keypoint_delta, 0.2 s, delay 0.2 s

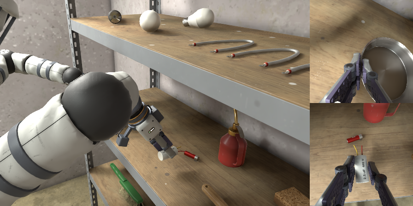R 35 422 625, 51 83 25, 44 0 -90, 27. L -143 459 966, 62 70 36, 71 -30 -64, 3. Camera 498, 0 41 91, 100 0 0

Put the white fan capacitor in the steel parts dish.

R461496560497498500494498523 L500500500496501503503499497
